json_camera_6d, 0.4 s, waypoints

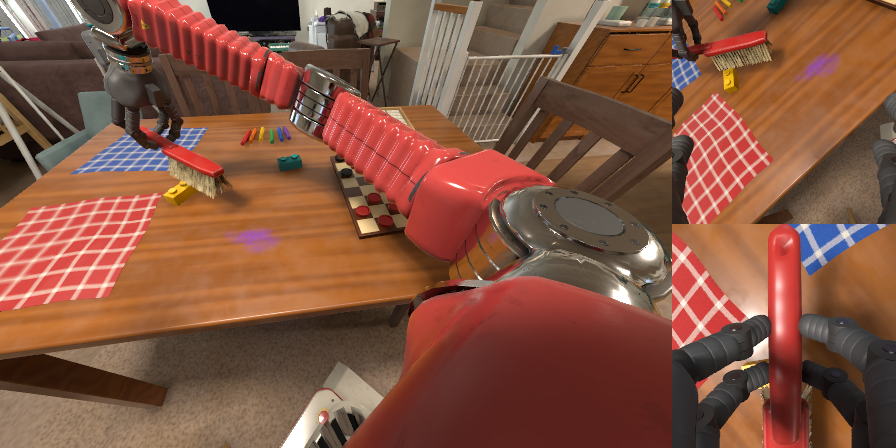R -402 -193 497, -36 54 76, 50 -57 65, 15, tips 19 -14 145, 18 16 146, -18 16 146, -18 -15 145. L -279 -16 106, 18 -11 98, 79 61 -8, 126, tips 18 74 147, 18 -74 147, -18 -74 147, -18 74 147. Camera 361, 0 -68 -73
{"right": {"position": [-0.402, -0.193, 0.497], "rotation": [-0.786, -0.615, 0.068, 0.504, -0.573, 0.646], "gripper": 0.015, "thumb": [0.019, -0.014, 0.145], "index": [0.018, 0.016, 0.146], "middle": [-0.018, 0.016, 0.146], "ring": [-0.018, -0.015, 0.145]}, "left": {"position": [-0.279, -0.016, 0.106], "rotation": [0.592, -0.781, -0.201, 0.785, 0.614, -0.075], "gripper": 0.126, "thumb": [0.018, 0.074, 0.147], "index": [0.018, -0.074, 0.147], "middle": [-0.018, -0.074, 0.147], "ring": [-0.018, 0.074, 0.147]}}

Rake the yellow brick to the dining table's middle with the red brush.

{"right": {"position": [-0.468, -0.201, 0.499], "rotation": [-0.449, -0.852, 0.270, 0.819, -0.272, 0.505], "gripper": 0.000, "thumb": [0.018, 0.018, 0.126], "index": [0.018, -0.030, 0.112], "middle": [-0.018, -0.030, 0.112], "ring": [-0.018, 0.030, 0.113]}, "left": {"position": [-0.279, -0.016, 0.106], "rotation": [0.592, -0.780, -0.202, 0.785, 0.615, -0.075], "gripper": 0.126, "thumb": [0.018, 0.074, 0.147], "index": [0.018, -0.074, 0.147], "middle": [-0.018, -0.074, 0.147], "ring": [-0.018, 0.074, 0.147]}}
